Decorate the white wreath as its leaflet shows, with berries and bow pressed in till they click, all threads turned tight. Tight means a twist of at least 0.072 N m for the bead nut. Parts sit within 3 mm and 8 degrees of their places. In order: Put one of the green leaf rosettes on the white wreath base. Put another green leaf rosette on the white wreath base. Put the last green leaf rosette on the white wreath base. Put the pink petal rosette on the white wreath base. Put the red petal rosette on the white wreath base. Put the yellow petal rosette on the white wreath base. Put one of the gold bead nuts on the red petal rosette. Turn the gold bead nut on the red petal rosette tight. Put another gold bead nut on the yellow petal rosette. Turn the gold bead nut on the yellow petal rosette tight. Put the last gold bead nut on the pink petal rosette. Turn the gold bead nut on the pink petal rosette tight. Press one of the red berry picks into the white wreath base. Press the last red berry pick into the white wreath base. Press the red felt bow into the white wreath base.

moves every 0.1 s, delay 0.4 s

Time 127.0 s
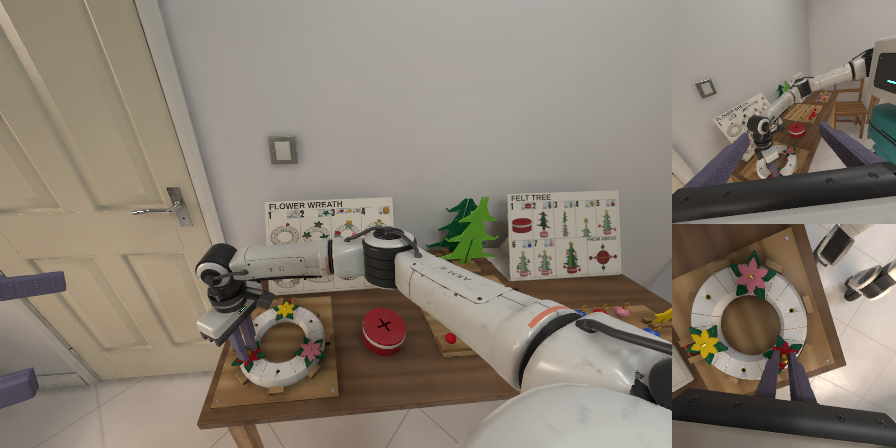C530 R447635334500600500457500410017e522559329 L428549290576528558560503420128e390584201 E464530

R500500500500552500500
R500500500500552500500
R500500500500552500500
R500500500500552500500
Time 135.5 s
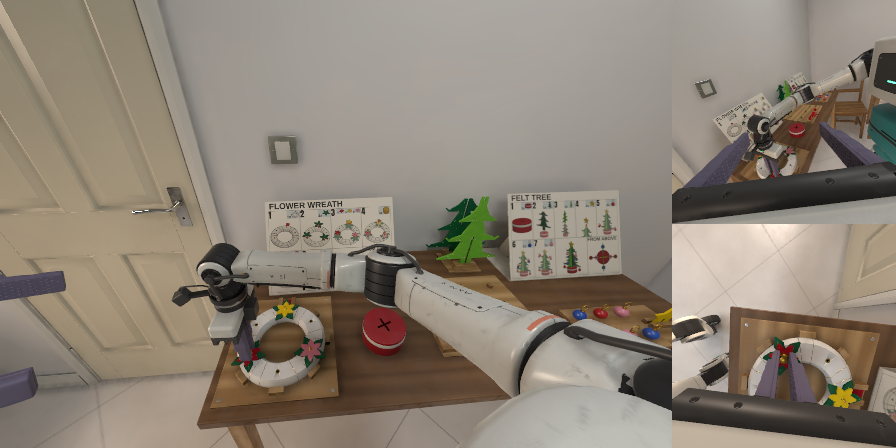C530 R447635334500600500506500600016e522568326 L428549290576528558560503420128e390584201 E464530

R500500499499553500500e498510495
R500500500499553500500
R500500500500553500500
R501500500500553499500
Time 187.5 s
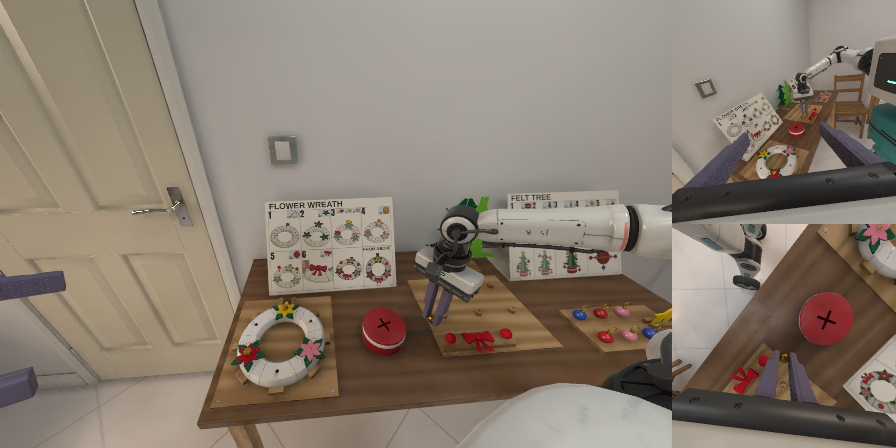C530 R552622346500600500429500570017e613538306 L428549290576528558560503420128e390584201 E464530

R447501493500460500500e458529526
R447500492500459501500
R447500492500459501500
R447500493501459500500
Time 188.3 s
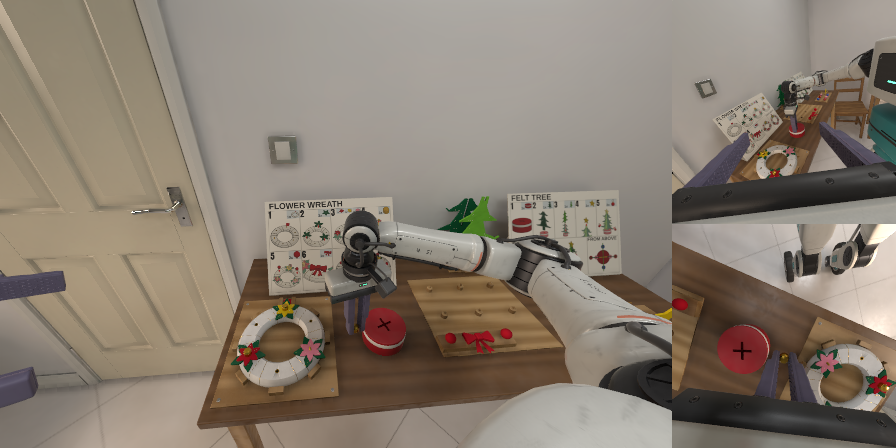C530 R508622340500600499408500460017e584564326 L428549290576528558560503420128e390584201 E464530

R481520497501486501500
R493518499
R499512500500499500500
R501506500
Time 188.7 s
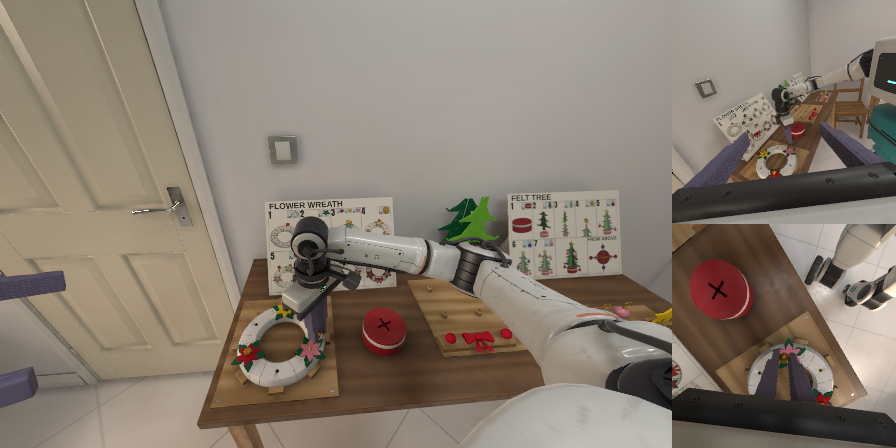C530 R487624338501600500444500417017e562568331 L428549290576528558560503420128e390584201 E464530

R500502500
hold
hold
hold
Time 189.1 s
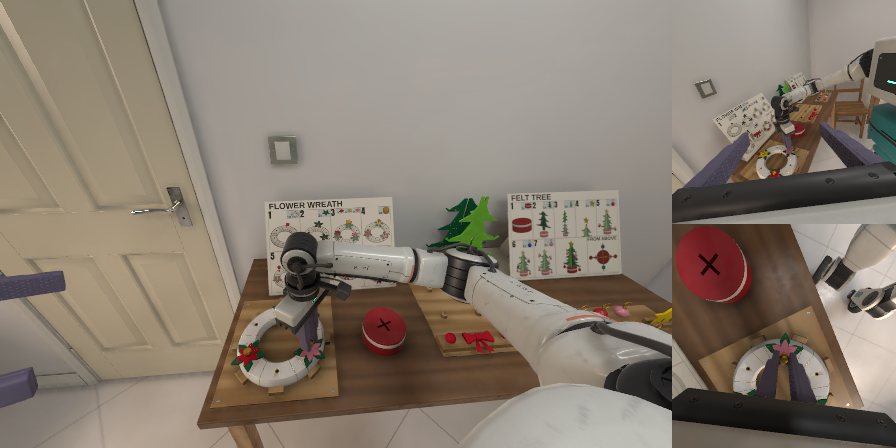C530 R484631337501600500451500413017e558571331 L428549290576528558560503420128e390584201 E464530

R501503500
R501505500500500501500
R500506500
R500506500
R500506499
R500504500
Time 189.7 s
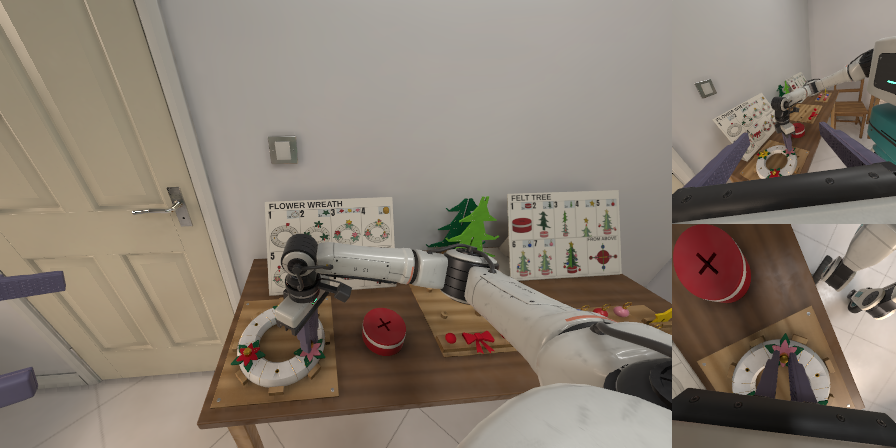C530 R484632337500600500450500413017e559571331 L428549290576528558560503420128e390584201 E464530

R500502500
hold
hold
R500500500500522500500
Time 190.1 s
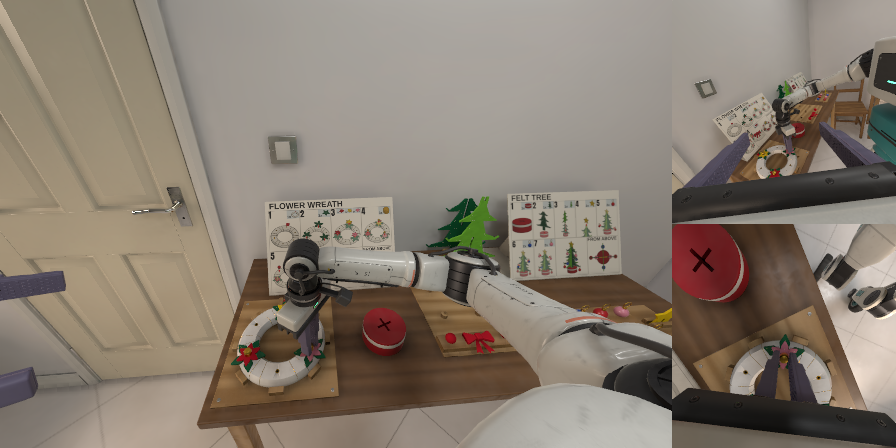C530 R484635337500600500450500413017e559572330 L428549290576528558560503420128e390584201 E464530

R500501500500544500500
R500501500500550500500
R500501500500551500500e498511495
R500501500500552500500
R500501500500551500500
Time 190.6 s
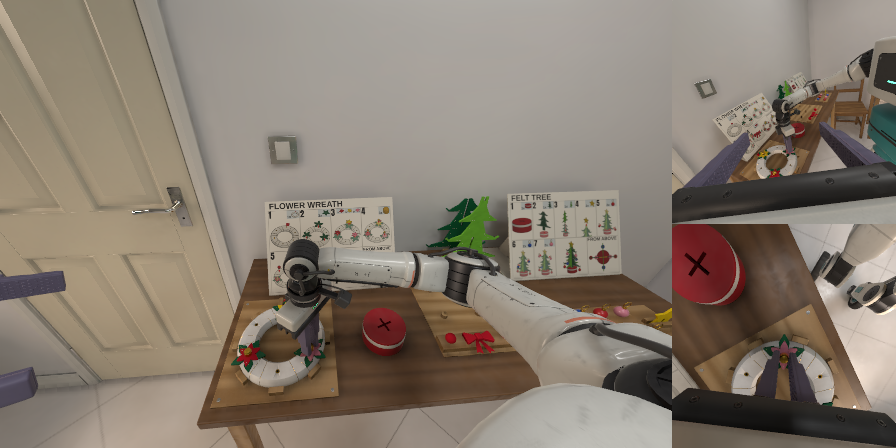C530 R484635337500600500432500427017e559573330 L428549290576528558560503420128e390584201 E464530

R499501500500551500500
R499501500500552501500
R499501500500552501500e498512493
R499501500500551500500e499505497
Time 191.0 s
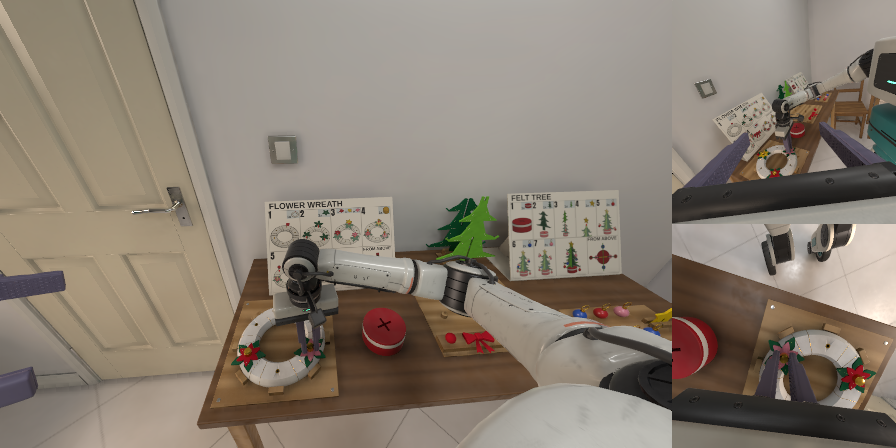C530 R484635337500600500400500496017e558577328 L428549290576528558560503420128e390584201 E464530

R499501500500551500500
R500501500500551500500e501499501
R500501500500552501500
R499501500500552501500e501500500
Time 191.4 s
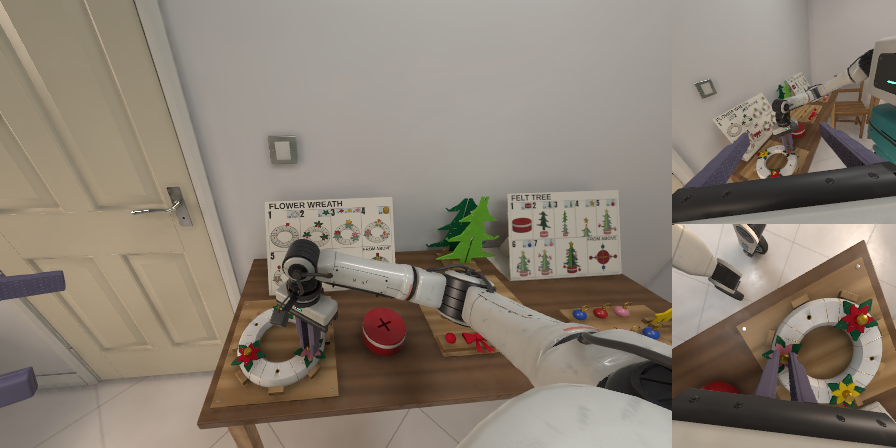C530 R484635337500600500421500561017e557581326 L428549290576528558560503420128e390584201 E464530

R499501500500551500500e500499500
R500501500500551500500
R500501500500552500500e501500500
R500501500500552500500
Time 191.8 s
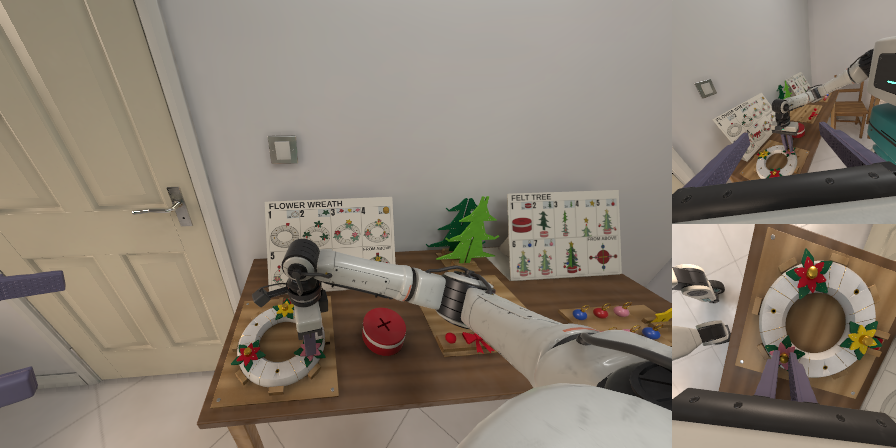C530 R484635337500600500487500599017e557581326 L428549290576528558560503420128e390584201 E464530

R500501500500551500500e500498501
R500501500500551500500
R500501500500552500500e500500500
R500501500500552500500e500499501
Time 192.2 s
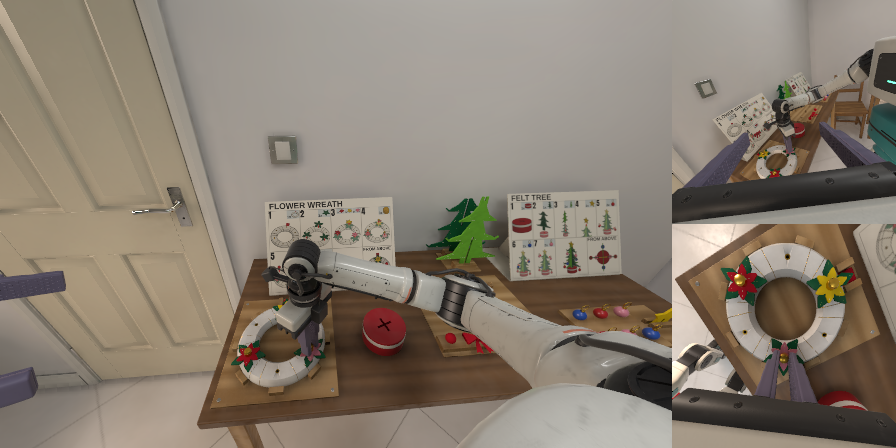C530 R484635337500600500569500572017e557581325 L428549290576528558560503420128e390584201 E464530

R500501500500551500500
R500501500500551500500e500500500
R500501500500551500500
R500501500500552500500
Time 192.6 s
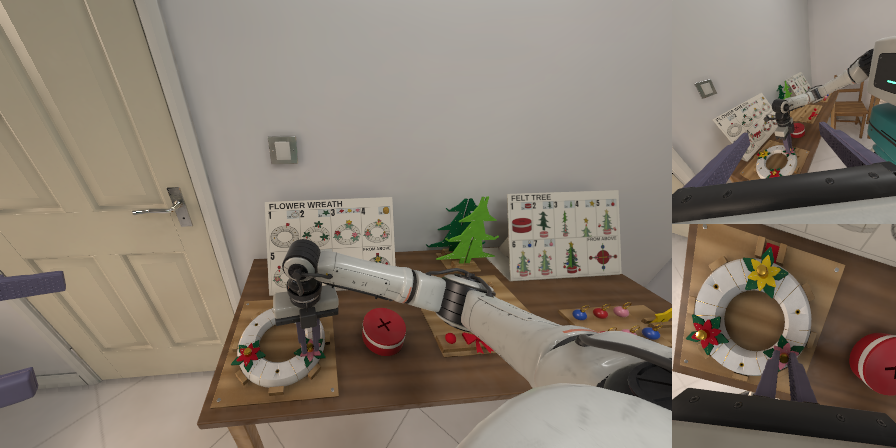C530 R484635337500600500599500512017e557581326 L428549290576528558560503420128e390584201 E464530

R500501500500552500500
R500501500500548500500
R500501500500529500500
R500501500500510500500
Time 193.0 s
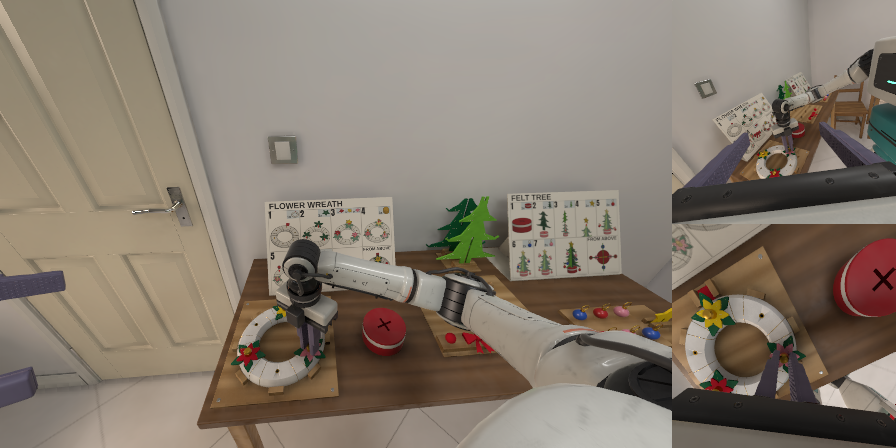C530 R484635337500600500572500431017e556583325 L428549290576528558560503420128e390584201 E464530

hold
hold
R500501500500500500510
R500501500500500500508
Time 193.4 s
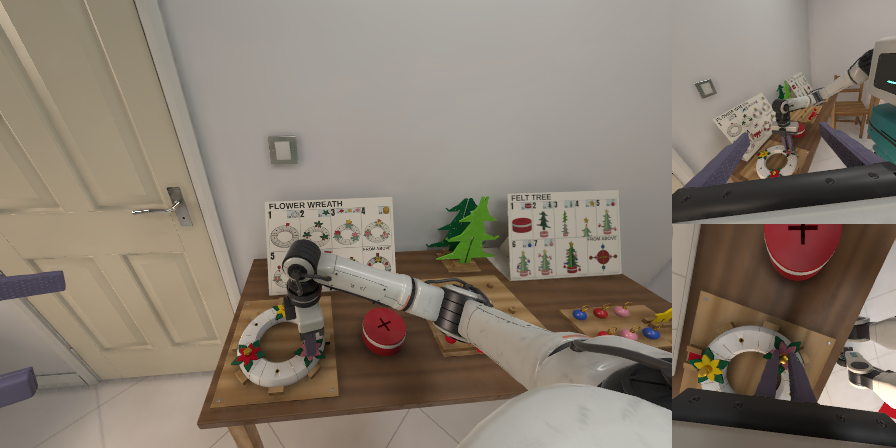C530 R484635337500600500525500403017e555586323 L428549290576528558560503420128e390584201 E464530

R500501500500499500500
hold
R500500500500496500500
R500500500500478500500
R500500501500457500500
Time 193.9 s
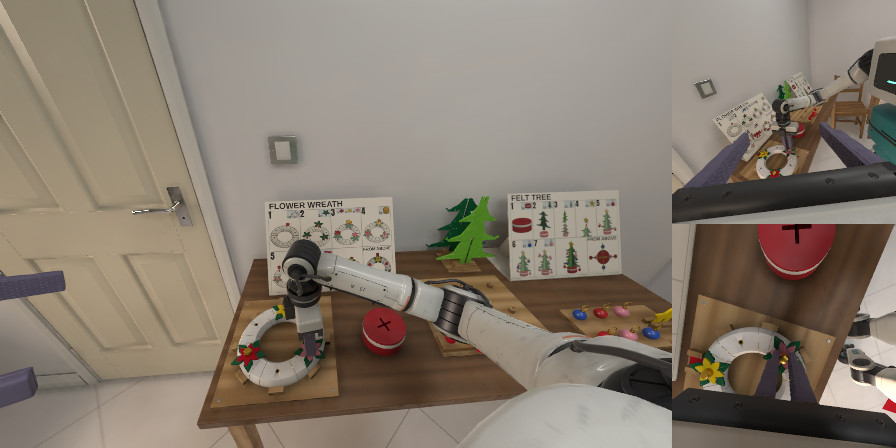C530 R484635337500600500523500403020e555586323 L428549290576528558560503420128e390584201 E464530

R500499501500449500500
R500499500500448500500
R500500499500447500500
R500500500500448500500
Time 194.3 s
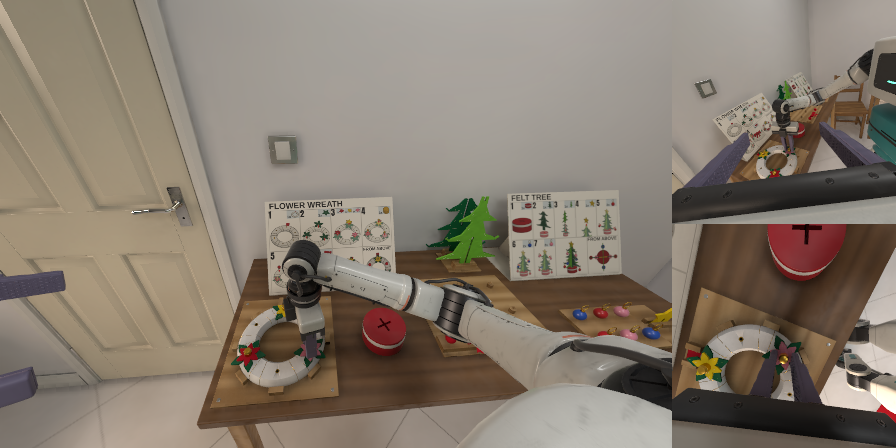C530 R484635337500600500538500407025e556585323 L428549290576528558560503420128e390584201 E464530

R500500500500448500500
R500500500500447500500
R500499501500447501500
R500500500499448500500
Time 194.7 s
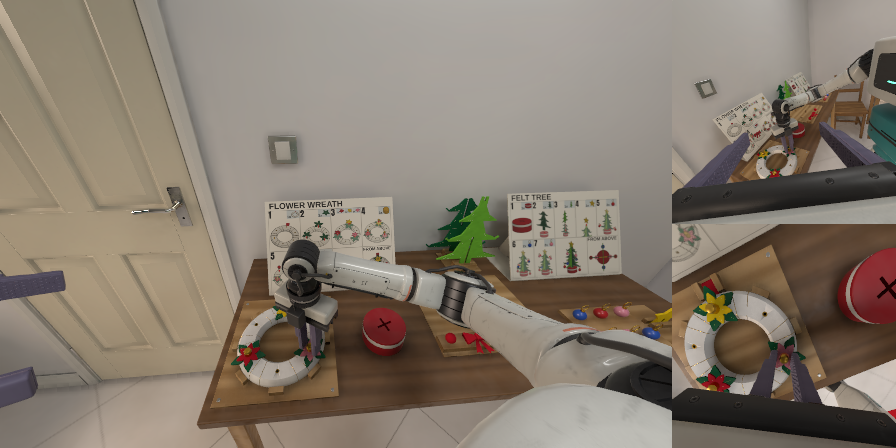C530 R484635337500600500596500472025e557579327 L428549290576528558560503420128e390584201 E464530

R500500500500448500500
R500500500500448500500
R500500500500448500500
R500500500500448500500
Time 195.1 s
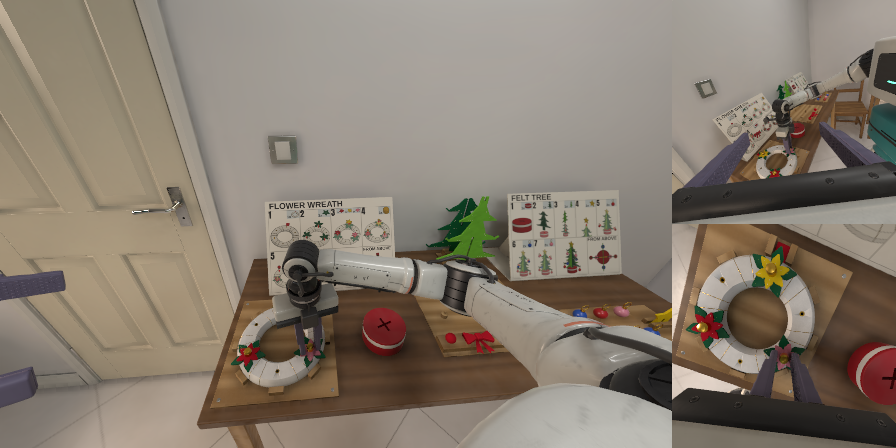C530 R484635337500600500591500540025e558575329 L428549290576528558560503420128e390584201 E464530

R500500500500447500500
R500499500500447500500
R500500500499448500500
R500500500499448500500
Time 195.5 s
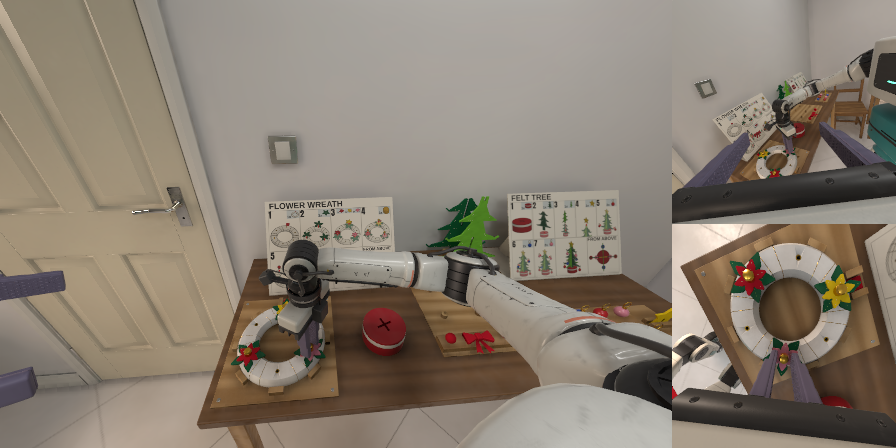C530 R484635337500600500535500594025e559571330 L428549290576528558560503420128e390584201 E464530

R500500500500448500500
R500499500500448500500
R500500500500447500500
R500500500500447500500
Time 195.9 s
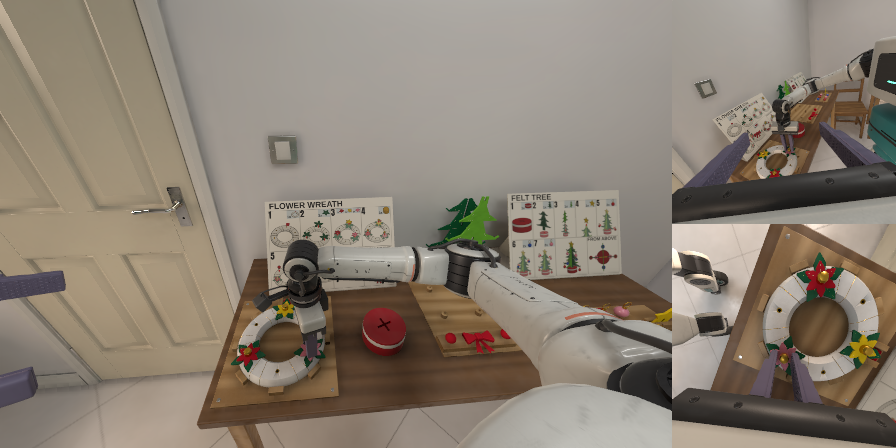C530 R484635337500600500457500590025e559568332 L428549290576528558560503420128e390584201 E464530

R500500500500448500500
R500500500500448500500
R500500500500447500500
R500499500500447500500
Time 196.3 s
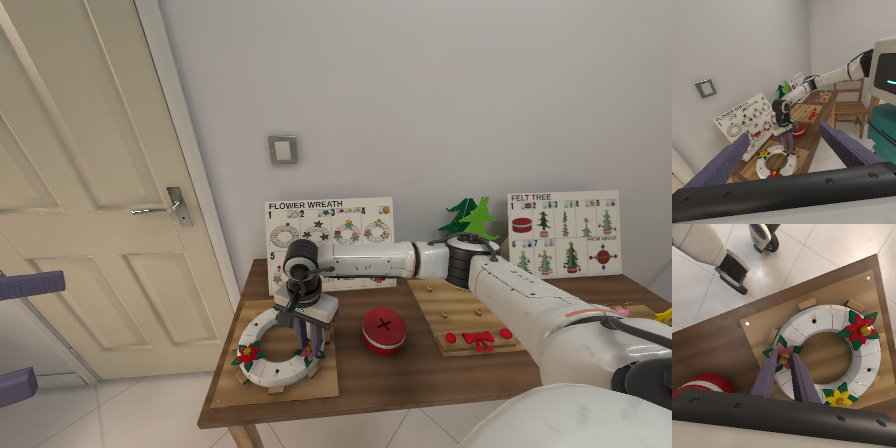C530 R484635337500600500402500521025e559564333 L428549290576528558560503420128e390584201 E464530

R500499500500448500500
R500500500500452500500
R500501500500470500500
hold
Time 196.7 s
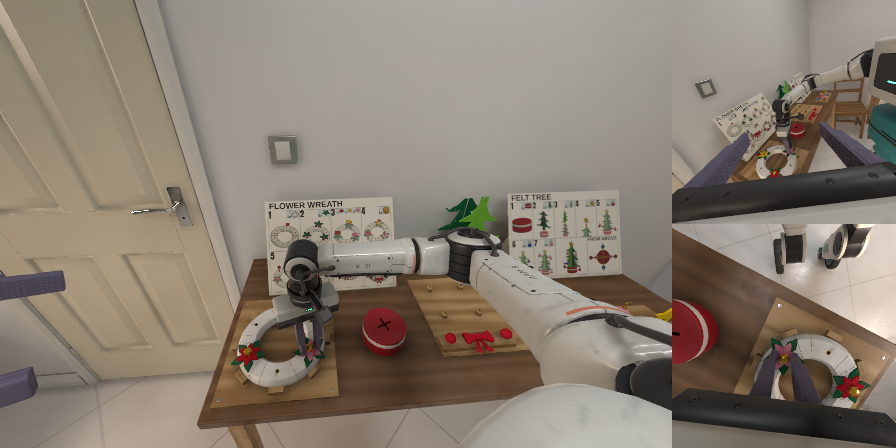C530 R484635337500600500412500453025e559563334 L428549290576528558560503420128e390584201 E464530

R500500500500499500500
hold
R500500500500500500488
hold
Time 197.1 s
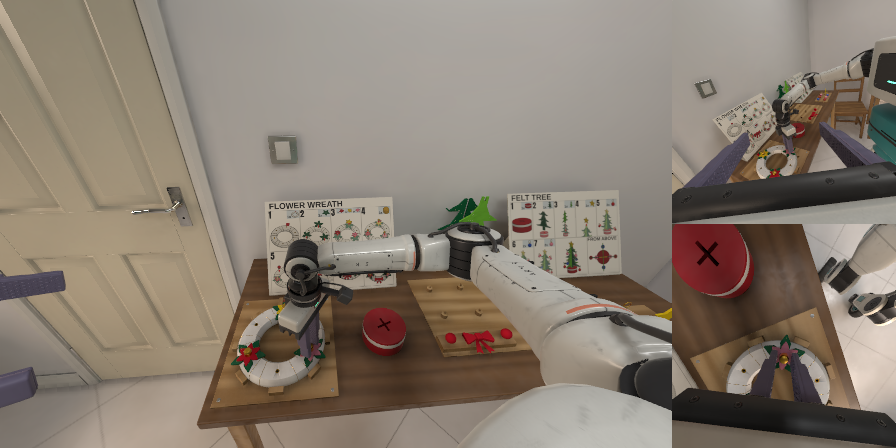C530 R484635337500600500459500409025e559561334 L428549290576528558560503420128e390584201 E464530

hold
hold
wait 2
R500500500500504500500
R500500500500522500500
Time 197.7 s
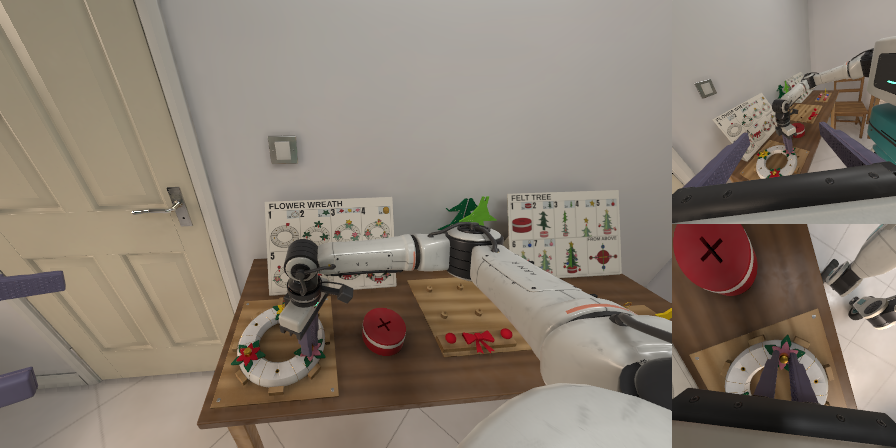C530 R484635337500600500460500408017e559561334 L428549290576528558560503420128e390584201 E464530

R500500500500541500500
R500500500500550499500
R500500500500552499500
R500500500500552500500
R500500500500552500500
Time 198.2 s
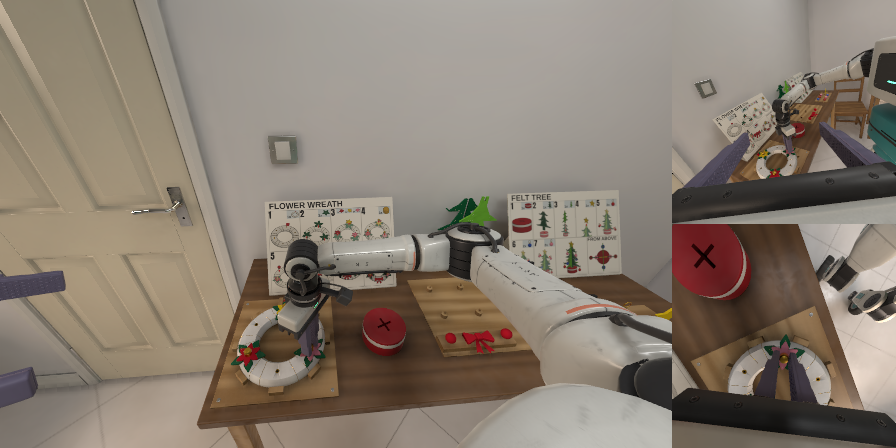C530 R484635337500600500447500415017e559561334 L428549290576528558560503420128e390584201 E464530

R500500500500552500500
R500500500500552500500
R500500500500552500500
R500500500500552500500
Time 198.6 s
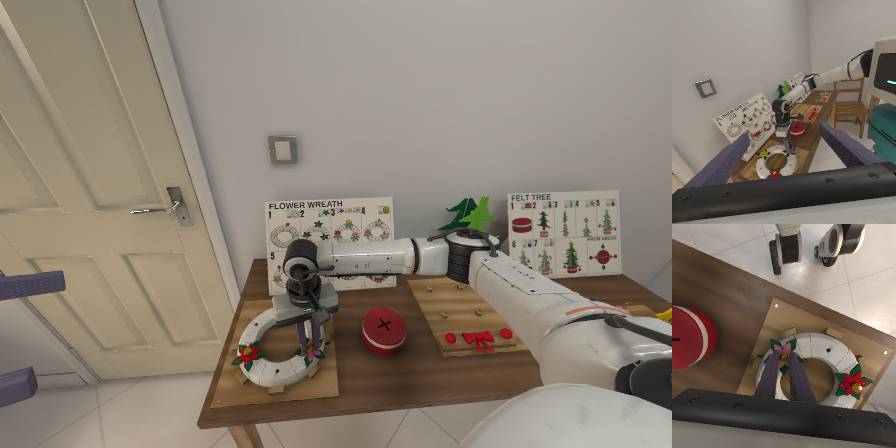C530 R484635337500600500403500477017e559563333 L428549290576528558560503420128e390584201 E464530

R500500500500552500500
R500500500500552500500
R500500500500552500500
R500500500500552500500
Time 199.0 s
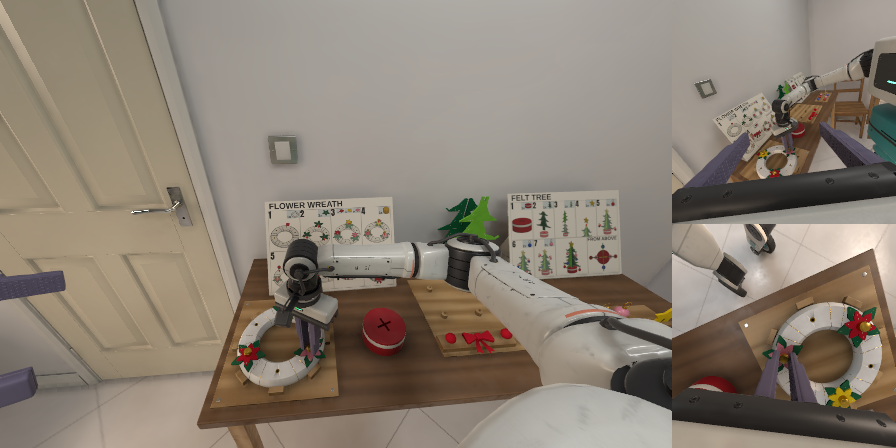C530 R484635337500600500416500554017e559566332 L428549290576528558560503420128e390584201 E464530

R500500500500552500500
R500500500500552500500
R500500500500552500500
R500500500500552500500
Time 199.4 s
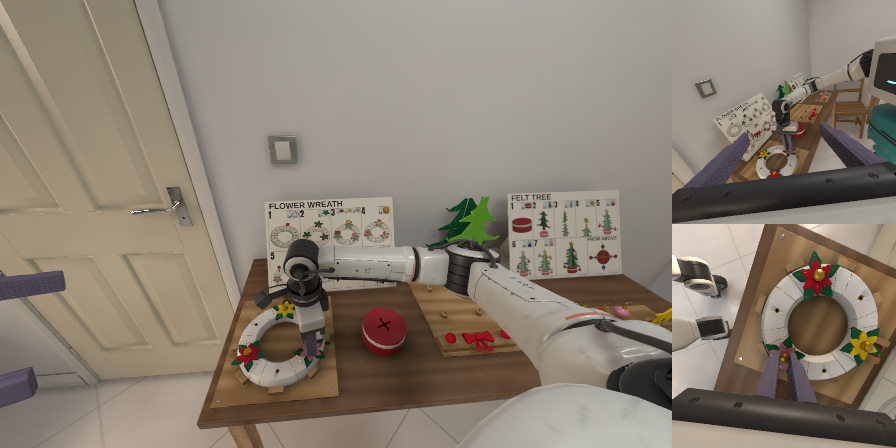C530 R484635337500600500489500599017e559570331 L428549290576528558560503420128e390584201 E464530

R500500500500552500500
R500500500500552500500
R500500500500552500500
R500500500500551500500
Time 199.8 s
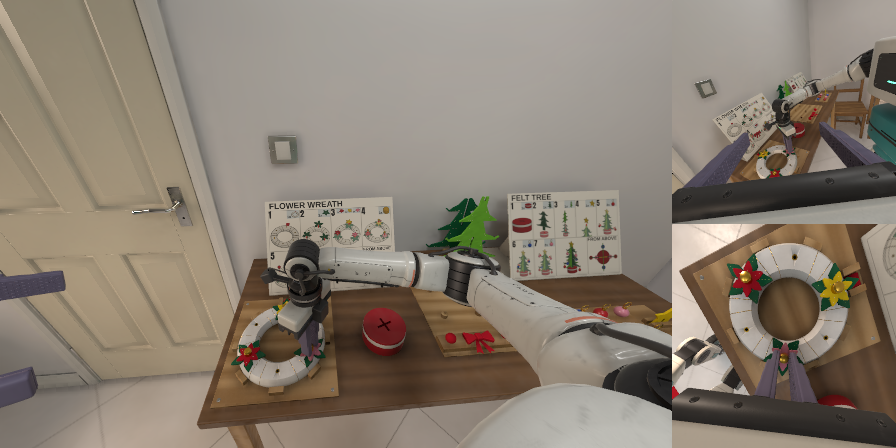C530 R484635337500600500556500583017e559572330 L428549290576528558560503420128e390584201 E464530

R500500500500551500500
R500500500500552500500
R500500500500552500500
R500500500500552500500
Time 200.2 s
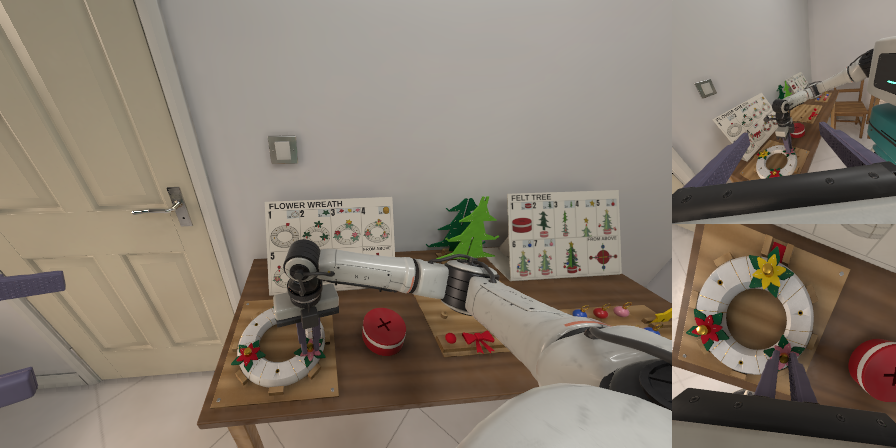C530 R484635337500600500600500508017e558577328 L428549290576528558560503420128e390584201 E464530

R500500500500552500500
R500500500499548500500
R500500500499530500500
R500500500500511500500
